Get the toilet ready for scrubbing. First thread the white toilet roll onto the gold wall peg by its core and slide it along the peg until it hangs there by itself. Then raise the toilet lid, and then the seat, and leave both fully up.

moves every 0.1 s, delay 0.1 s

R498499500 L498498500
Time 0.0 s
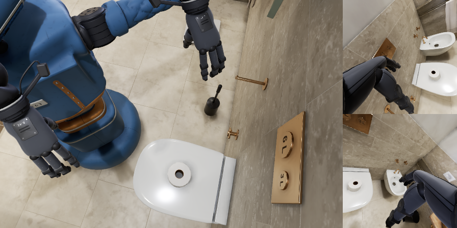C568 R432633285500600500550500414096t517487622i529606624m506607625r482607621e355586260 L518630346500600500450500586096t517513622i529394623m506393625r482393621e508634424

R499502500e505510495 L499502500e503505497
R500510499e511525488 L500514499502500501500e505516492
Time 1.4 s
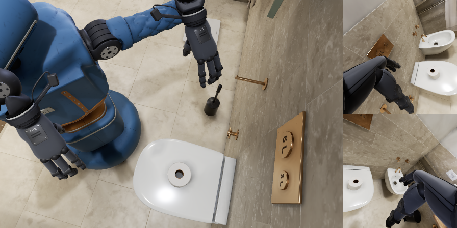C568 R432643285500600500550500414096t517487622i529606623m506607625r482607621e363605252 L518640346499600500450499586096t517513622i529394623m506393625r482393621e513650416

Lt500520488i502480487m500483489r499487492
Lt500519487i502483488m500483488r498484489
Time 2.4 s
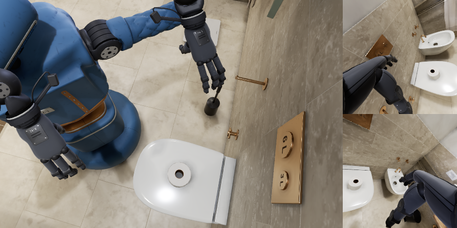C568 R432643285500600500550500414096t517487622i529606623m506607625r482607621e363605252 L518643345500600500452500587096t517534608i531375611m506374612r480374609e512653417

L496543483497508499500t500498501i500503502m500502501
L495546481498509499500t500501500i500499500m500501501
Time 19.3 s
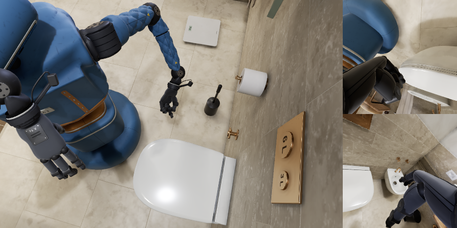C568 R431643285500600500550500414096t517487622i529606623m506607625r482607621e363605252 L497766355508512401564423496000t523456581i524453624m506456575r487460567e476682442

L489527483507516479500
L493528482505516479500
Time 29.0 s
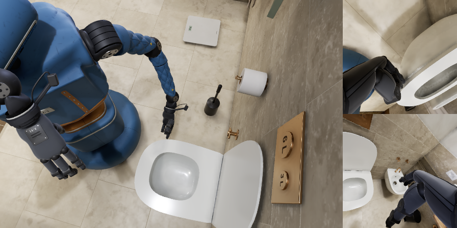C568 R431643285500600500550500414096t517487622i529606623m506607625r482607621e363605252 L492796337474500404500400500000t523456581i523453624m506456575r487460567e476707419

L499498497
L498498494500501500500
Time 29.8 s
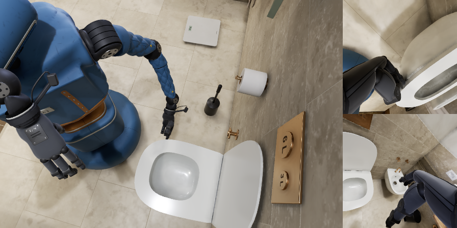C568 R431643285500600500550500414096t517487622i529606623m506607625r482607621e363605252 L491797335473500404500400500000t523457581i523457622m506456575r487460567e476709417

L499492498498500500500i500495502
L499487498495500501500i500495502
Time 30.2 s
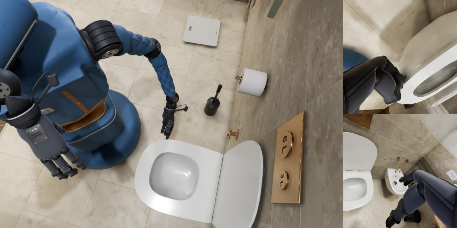C568 R432643285500600500550500414096t517487622i529606623m506607625r482607621e363605252 L491794335473496404501400504000t523456581i524448626m506456575r487460567e475708418

L501472493490500502500i500503499
L502469492490500502500
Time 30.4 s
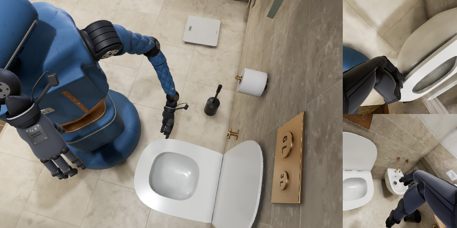C568 R432643285500600500550500414096t517487622i529606623m506607625r482607621e363605252 L491790335473489404503401510000t523456581i524446626m506456575r487460567e474708420

L503466490491498502500i500504499
L505463488492496501500i500505498
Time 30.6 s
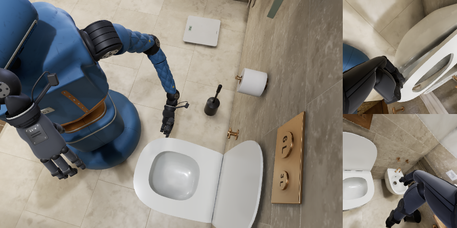C568 R432643285500600500550500414096t517487622i529606623m506607625r482607621e363605252 L491784335474483405505401516000t523456581i524449625m506456575r487460567e474707422

L506460486494492500500i500504499
L508457484495488500500i500503499
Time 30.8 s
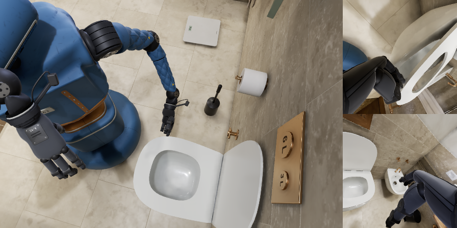C568 R432643285500600500550500414096t517487622i529606623m506607625r482607621e363605252 L493775334481479404504402520000t523456581i523456623m506456575r487460567e473703427

L511454483496487500500i500502499
L514450481497486500500
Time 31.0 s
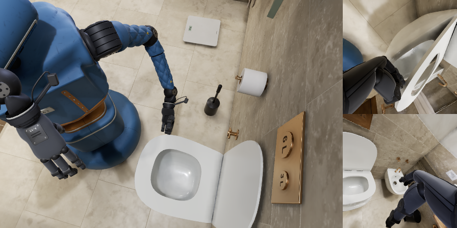C568 R431643285500600500550500414096t517487622i529606623m506607625r482607621e363605252 L495769332488478403503402522000t523457581i523459621m506456575r487460567e471701430

L518448479498485499500i500496502
L522449480499484499500
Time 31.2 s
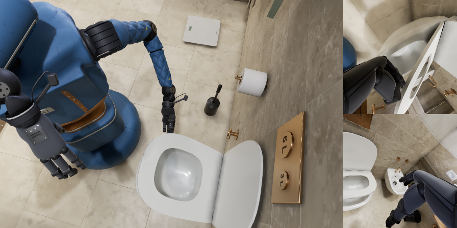C568 R431643285500600500550500414096t517487622i529606623m506607625r482607621e363605252 L498759329499477403500403523000t523456581i523458622m506456575r487460567e471698434

L526452485499484500500i500499501
L528455487499484500500i500498501
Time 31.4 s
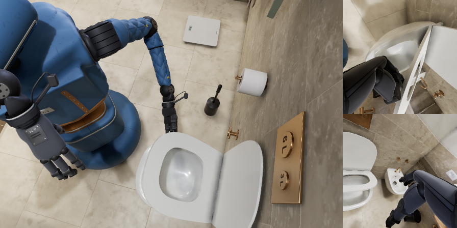C568 R431643284500600500550500414096t517487622i529606623m506607625r482607621e363605252 L504749325510477403497403523000t523456581i523453624m506456575r487460567e472694436

L531458487500484499500
L534460487501484500500
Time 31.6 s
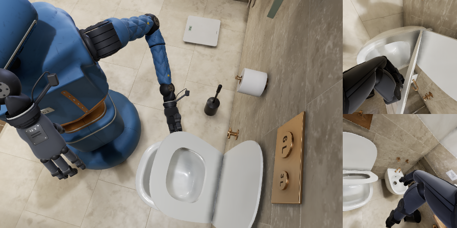C568 R432643285500600500550500414096t517487622i529606623m506607625r482607621e363605252 L510741323522477405495403522000t523456581i524453624m506456575r487460567e474691437

L536462486502484500500e529489489
L538465486503484501500e532489485
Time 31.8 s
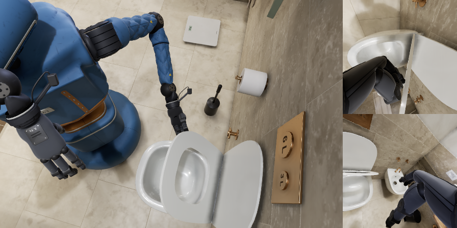C568 R431643285500600500550500414096t517487622i529606623m506607625r482607621e363605252 L518733320533479408493402520000t523456581i524452624m506456575r487460567e479688436

L540468486504484502500i500501500e536487480
L542471485504484502500
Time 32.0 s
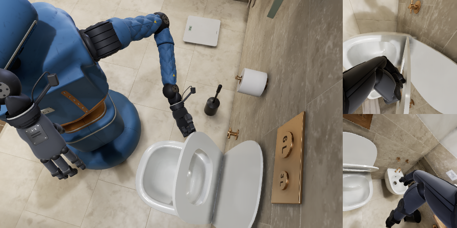C568 R431643285500600500550500414096t517487622i529606623m506607625r482607621e363605252 L527727317544482412492402516000t523456581i524451624m506456575r487460567e485686434

L544475485504484502500i500502499
L544478485504484502500
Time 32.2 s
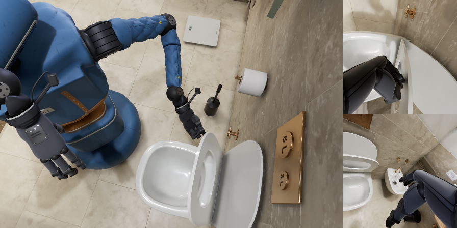C568 R432643285500600500550500414096t517487622i529606623m506607625r482607621e363605252 L536722314554486417492401512000t523456581i524451624m506456575r487460567e493683429

L543482486504485502500
L540485487503486502500e518505469
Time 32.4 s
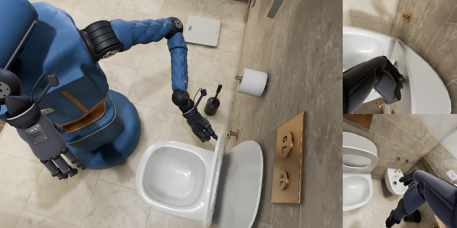C568 R432643285500600500550500414096t517487622i529606623m506607625r482607621e363605252 L546718311564489424493401508000t523457581i524453624m506456575r487460567e500682422

L535490489502489502500e511510472
L529494490501492502500i500499500e507511476
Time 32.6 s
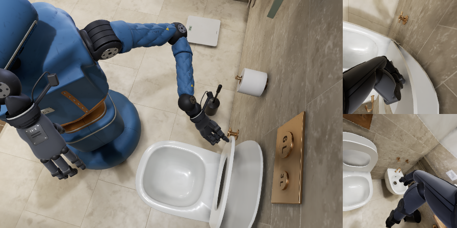C568 R432643285500600500550500414096t517487622i529606624m506607625r482607621e363605252 L555716309572491431493400506000t523457581i523453624m506456575r487460567e504682416

L522496493500495501500
L516497496
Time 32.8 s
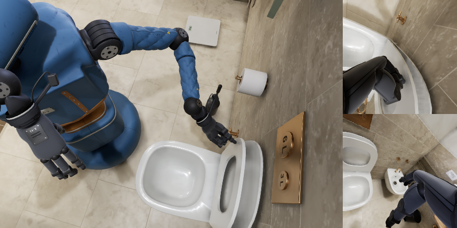C568 R432643285500600500550500414096t517487622i529606623m506607625r482607621e363605252 L562715307575493435494400505000t523457581i523453624m506456575r487460567e505684411

L510497498
L506498499
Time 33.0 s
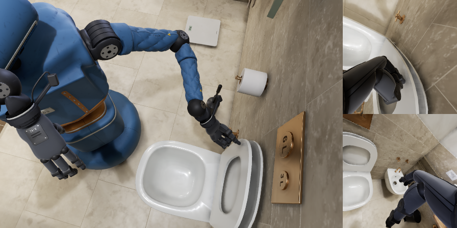C568 R431643285500600500550500414096t517487622i529606623m506607625r482607621e363605252 L565715306576493435494400505000t523457581i523453624m506456575r487460567e506685408

hold
L502497499
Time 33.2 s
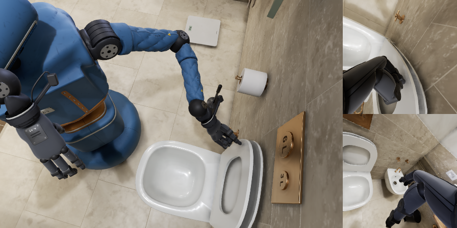C568 R431643285500600500550500414096t517487622i529606623m506607625r482607621e363605252 L565715306576493435495400505000t523457581i523454623m506456575r487460567e506685408

hold
hold
L492500505
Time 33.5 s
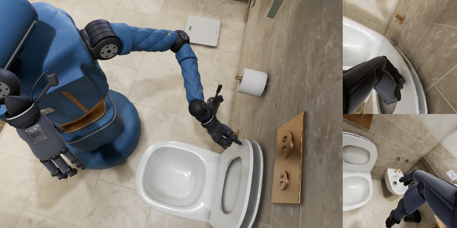C568 R431643285500600500550500414096t517487622i529606623m506607625r482607621e363605252 L565715306576493435495400504000t523457581i523454623m506456575r487460567e506685408

L482503511
L472506516i500498501
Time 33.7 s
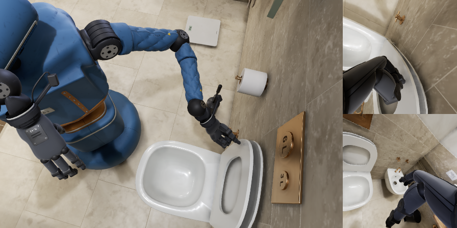C568 R432643285500600500550500414096t517487622i529606623m506607625r482607621e363605252 L563716307576493435495400505000t523457581i523453624m506456575r487460567e506685409

L467507519
L466508520i500499500e485505519
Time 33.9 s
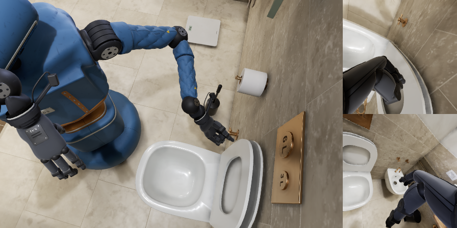C568 R432643285500600500550500414096t517487622i529606623m506607625r482607621e363605252 L557718311576493435495400505000t523457581i524453624m506456575r487460567e504684413

L467508520i500501500e483507518
L471507518e485506516
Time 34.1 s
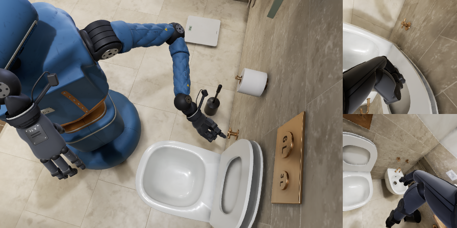C568 R431643285500600500550500414096t517487622i529606623m506607625r482607621e363605252 L549720315576493435495400505000t523456581i524452624m506456575r487460567e501684417

L477505514e488505512
L486503508
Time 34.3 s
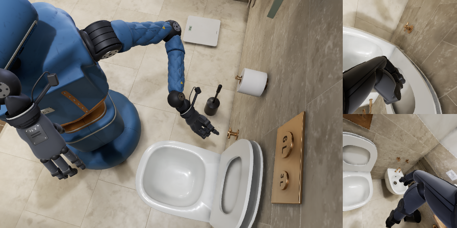C568 R431643285500600500550500414096t517487622i529606623m506607625r482607621e363605252 L544722319576493435495400505000t523456581i523453624m506456575r487460567e498685421

hold
hold
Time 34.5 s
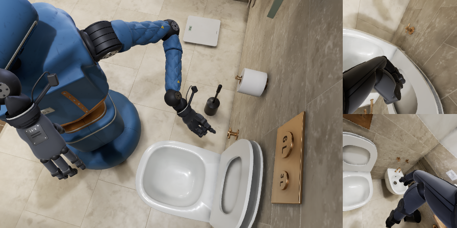C568 R431643285500600500550500414096t517487622i529606623m506607625r482607621e363605252 L542723320576493435495400505000t523456581i523453624m506456575r487460567e496686423

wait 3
L498499500
hold
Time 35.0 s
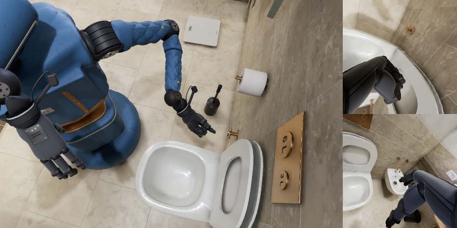C568 R432643285500600500550500414096t517487622i529606623m506607625r482607621e363605252 L542723320576493435494400505000t523456581i523453624m506456575r487460567e496686423

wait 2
Lt500499502i500497501m500500501
Lt499501516i501483504m500499511r500501504
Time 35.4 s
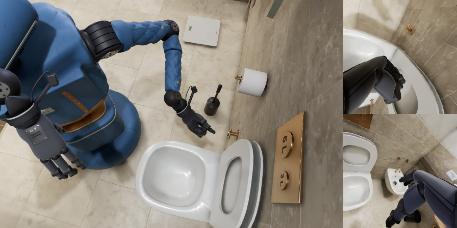C568 R431643285500600500550500414096t517487622i529606623m506607625r482607621e363605252 L541723320576493435494400505000t523456581i523453624m506456575r487460567e496686423

Lt497518537i503465505m500489532r500499524
Lt494547540i504455501m500460546r499473549
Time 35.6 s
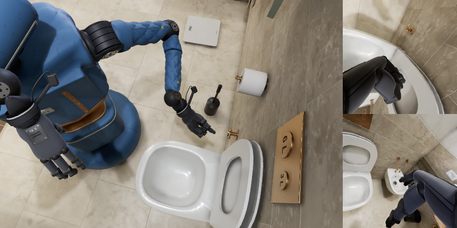C568 R431643285500600500550500414096t517487622i529606623m506607625r482607621e363605252 L541723320576493435495400505000t523455585i524448625m506456578r487460568e496686423

Lt495552526i504461497m500440537r496445549
Lt497540506m500448517r495436528
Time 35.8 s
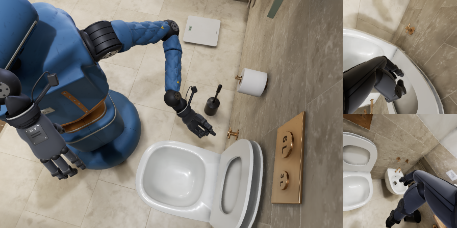C568 R431643285500600500550500414096t517487622i529606623m506607625r482607621e363605252 L541723320576493435495400505021t520471617i526421629m506446607r487458593e496686423

Lt499519497i501486496
Lt500508498m500490499
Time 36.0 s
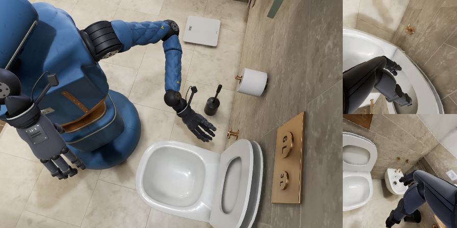C568 R431643285500600500550500414096t517487622i529606623m506607625r482607621e363605252 L541723320576493435494400505086t517505624i528401626m506403626r484413623e496686423

Lr499494499
Lm500499500
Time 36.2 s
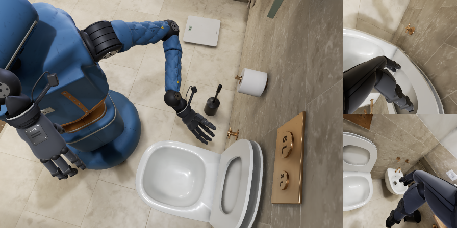C568 R431643285500600500550500414096t517487622i529606623m506607625r482607621e363605252 L541723320576493435494400505096t517511622i529396624m506394625r482396622e496686423

hold
hold
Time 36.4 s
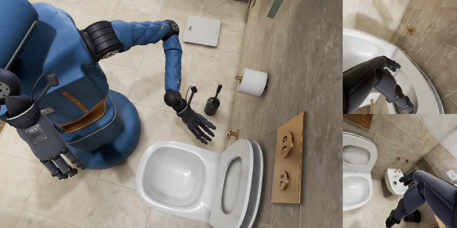C568 R431643285500600500550500414096t517487622i529606623m506607625r482607621e363605252 L541723320576493435494400505096t517513622i529395624m506393625r482394621e496686423

hold
hold
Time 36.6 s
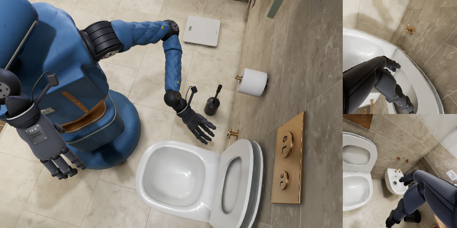C568 R431643285500600500550500414096t517487622i529606623m506607625r482607621e363605252 L541723320576493435494400505096t517513622i529395624m506393625r482393621e496686423

hold
hold
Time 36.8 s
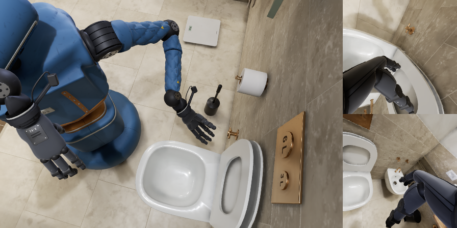C568 R431643285500600500550500414096t517487622i529606623m506607625r482607621e363605252 L541723320576493435494400505096t517513622i529395624m506393625r482393621e496686423

hold
hold
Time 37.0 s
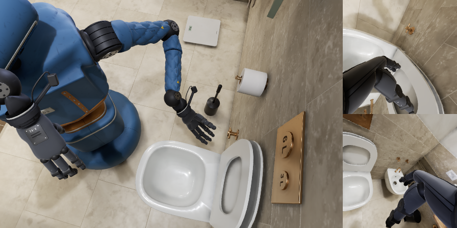C568 R431643285500600500550500414096t517487622i529606623m506607625r482607621e363605252 L541723320576493435494400505096t517513622i529395624m506393625r482393621e496686423

done
